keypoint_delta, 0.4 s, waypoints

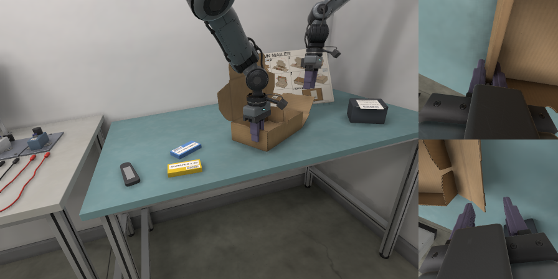R 415 262 1006, -12 99 -12, 62 17 77, 52. L 138 362 747, 0 100 -1, 73 0 68, 14. Base. Camera 408, -4 43 90, 100 10 0

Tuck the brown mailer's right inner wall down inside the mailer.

R534531526474486492486502476 L501501500495500497502500504 B500500500
